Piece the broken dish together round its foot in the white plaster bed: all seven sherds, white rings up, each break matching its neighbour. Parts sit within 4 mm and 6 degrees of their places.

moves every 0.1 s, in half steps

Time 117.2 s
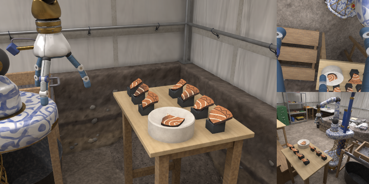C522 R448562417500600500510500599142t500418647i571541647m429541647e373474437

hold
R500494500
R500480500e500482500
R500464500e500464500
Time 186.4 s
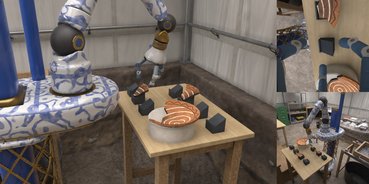C522 R513595525472596509591529469070t500457647i537521646m462522647e476474512

R498524598499432479500
R499530581502442482500
R499530561502456485500
R500526541503470489500
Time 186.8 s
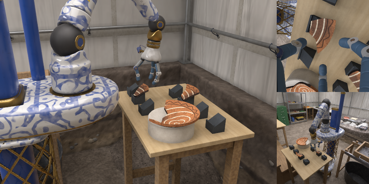C522 R513601546486599497597514519070t500457647i537521646m462522647e473479522

R499518525504480493500
R500508511
hold
R500498500500500500500
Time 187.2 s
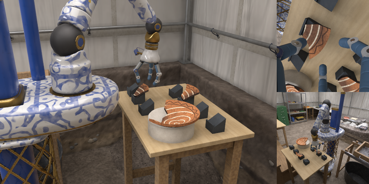C522 R513604549490599497595511528070t500457647i537521646m462522647e473481524

hold
R501502499t500503500i498499500m502499500
R503512500498500504500t500505500i496498500m504497500
R504522502497500508500t500505500
R506530500495502513500t500505500i496498500m504497500
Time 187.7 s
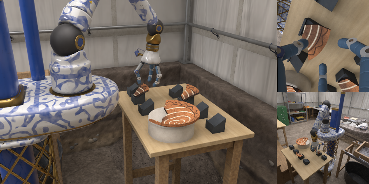C522 R513606549487599496595514528063t500461647i535520646m465520647e475483525

R503534500494502514500t500505500i496498500m504498500
R492530497495500513500t500504500i496498500m505498500e516530520
R480522494497500508500t500502500i498499500m502499500
R478512494t500506498i493496498m508496498
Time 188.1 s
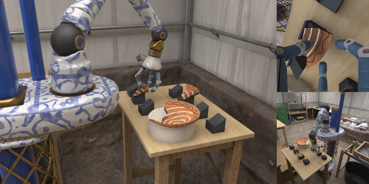C522 R512612549478597492594523526054t500466647i531518646m470518647e479489529

R480506494t500502500i499499500m502499500
R487502495t500506498i494496498m507496498
R492500497t500498501i501501501m498501501
hold
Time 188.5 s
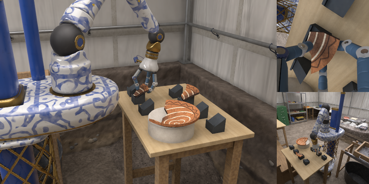C522 R508613548478597492594524526044t500470645i527515645m474515646e478489529

Rt500496501
hold
Ri501500500
Rt500506501
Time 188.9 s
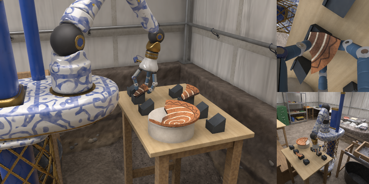C522 R508613548478597492594524526050t500466646i528517647m471517647e478488529

Rt500506501
Rt500510498
Rt500512497
Rt500511497
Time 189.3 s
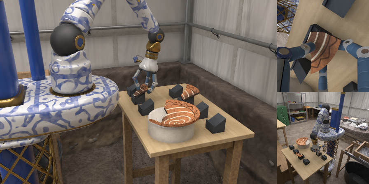C522 R508613548478597492594524526045t500475646i529517647m471517647e478488529

Rt500510498
Rt500509497
Rt500509497
Rt500509497
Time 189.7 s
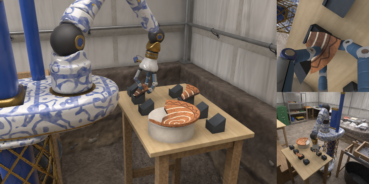C522 R508613548478597492594524526036t500489642i529517647m471517647e478488529

Rt500509497
Rt500508498
Rt500507498
Rt500507498
Rt500508497
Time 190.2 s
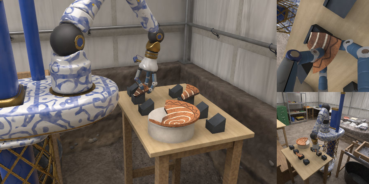C522 R508613548477597492593524526033t500495642i529518647m471517647e478488529

R503498500
R503494500i500498500m500499500
R503488500i499497500
R500484500m501497499
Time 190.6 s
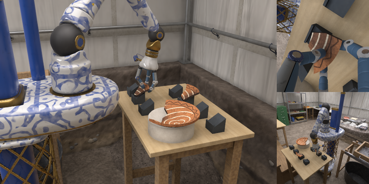C522 R508611548477597492594524526031t500498641i529519647m471519647e477487528

R500480500
R500476500
R500470497500498500500
R500464497
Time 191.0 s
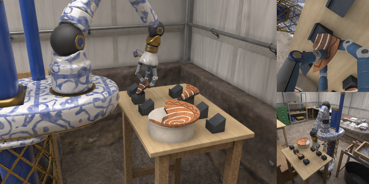C522 R508605547478597492593524527029t500500641i529518647m471518646e476484526

R502460496499496501500
R500458494499494501500t500504498
R502460493500492503500t500505498
R502468493500492503500t500506497
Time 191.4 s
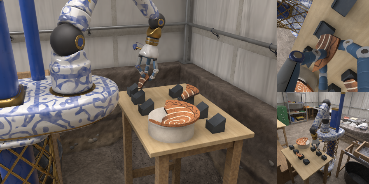C522 R509598546477597491592525531029t500500641i529518647m471518646e473480522

R502482496
R501494499499498501500t500506497
hold
hold
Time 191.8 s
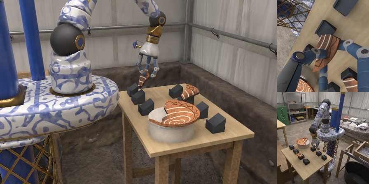C522 R509595546476597490591526533030t500501642i529518647m471519646e473479521

R500490492500492503500
R503482483498482504500
R507482475497472506500
R507484466495464510500
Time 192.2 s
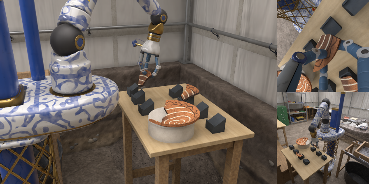C522 R510592541475596485583529547031t500502641i529519647m471519646e473478520

R509486456494454511500
R510488447490444512500
R509490442487440512500
R511494441485436511500
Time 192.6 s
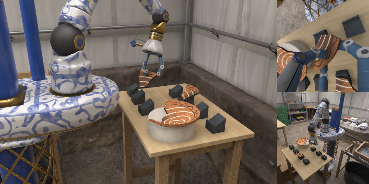C522 R512590529477592467554540574031t500501641i529519647m471519646e475478518

R509498439484434509500e490500507
R509500439483434508500e484498507
R509502439481434506500e481494504
R509504439481434504500
